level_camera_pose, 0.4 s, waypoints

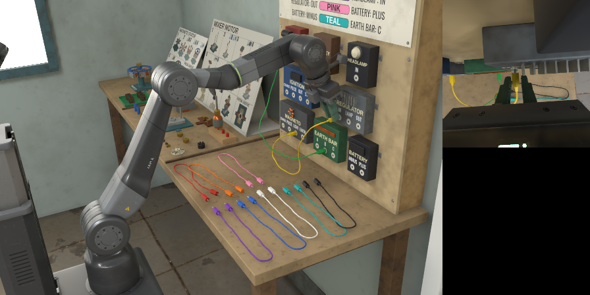R 297 499 1260, 37 91 17, 43 0 -90, 18. Base. Camera 1541, -3 42 91, 100 6 0
R574625565537591517543500410018 B500500500

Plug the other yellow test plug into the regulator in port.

R574626565564571530542500409018
